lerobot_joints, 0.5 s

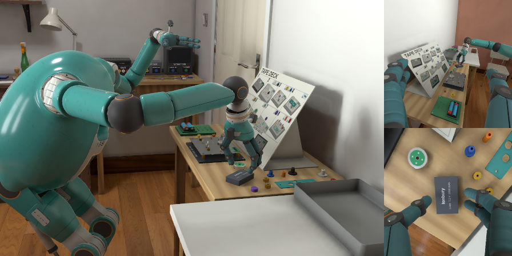R joints 102 72 -58 83 -85 85 -110, 625 -270 53, 14 20 -97, 82 -58 0, 54, tips 0 -36 146, 12 35 146, -12 35 147. L joints 20 66 67 121 -49 69 -110, 384 331 334, 56 -82 -7, -83 -56 0, 126, tips 0 75 145, 12 -74 147, -12 -74 147. Torso joints 331. Base. Camera 559 -1423 497, -7 96 -28, 100 8 2
{"right_j1.pos": 102.5, "right_j2.pos": 72.5, "right_j3.pos": -57.8, "right_j4.pos": 82.7, "right_j5.pos": -84.7, "right_j6.pos": 85.0, "right_j7.pos": -110.3, "right_grip.pos": 43, "right_thumb_x.pos": 0.0, "right_thumb_y.pos": -36.4, "right_thumb_z.pos": 145.6, "right_index_x.pos": 11.5, "right_index_y.pos": 35.0, "right_index_z.pos": 146.3, "right_middle_x.pos": -11.5, "right_middle_y.pos": 35.3, "right_middle_z.pos": 146.8, "left_j1.pos": 20.1, "left_j2.pos": 66.3, "left_j3.pos": 67.2, "left_j4.pos": 120.5, "left_j5.pos": -48.8, "left_j6.pos": 69.1, "left_j7.pos": -110.3, "left_grip.pos": 100, "left_thumb_x.pos": 0.0, "left_thumb_y.pos": 75.2, "left_thumb_z.pos": 145.4, "left_index_x.pos": 11.5, "left_index_y.pos": -74.1, "left_index_z.pos": 146.5, "left_middle_x.pos": -11.5, "left_middle_y.pos": -74.1, "left_middle_z.pos": 146.5, "t1.pos": 331.2, "forward.pos": 0.0, "left.pos": 0.0, "turn_left.pos": 0.0}

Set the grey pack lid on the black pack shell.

{"right_j1.pos": 100.0, "right_j2.pos": 71.8, "right_j3.pos": -58.8, "right_j4.pos": 84.1, "right_j5.pos": -86.7, "right_j6.pos": 82.6, "right_j7.pos": -109.2, "right_grip.pos": 43, "right_thumb_x.pos": 0.0, "right_thumb_y.pos": -36.7, "right_thumb_z.pos": 145.7, "right_index_x.pos": 11.5, "right_index_y.pos": 34.9, "right_index_z.pos": 146.3, "right_middle_x.pos": -11.5, "right_middle_y.pos": 35.3, "right_middle_z.pos": 146.8, "left_j1.pos": 20.1, "left_j2.pos": 66.3, "left_j3.pos": 67.2, "left_j4.pos": 120.5, "left_j5.pos": -48.8, "left_j6.pos": 69.1, "left_j7.pos": -110.3, "left_grip.pos": 100, "left_thumb_x.pos": 0.0, "left_thumb_y.pos": 75.2, "left_thumb_z.pos": 145.4, "left_index_x.pos": 11.5, "left_index_y.pos": -74.1, "left_index_z.pos": 146.5, "left_middle_x.pos": -11.5, "left_middle_y.pos": -74.1, "left_middle_z.pos": 146.5, "t1.pos": 331.2, "forward.pos": -0.1, "left.pos": -0.2, "turn_left.pos": 0.0}
